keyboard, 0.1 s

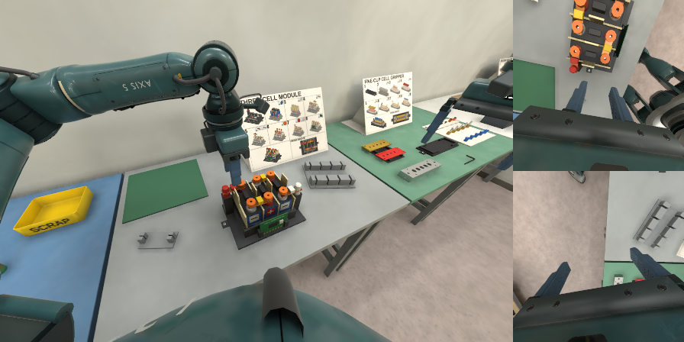R 427 198 297, 1 100 -1, -63 1 78, 110. L -55 259 290, 1 100 0, 42 0 -91, 41. Base. Camera 495, 0 66 75, 100 0 0

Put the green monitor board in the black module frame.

L> a6 r3 w1 z19
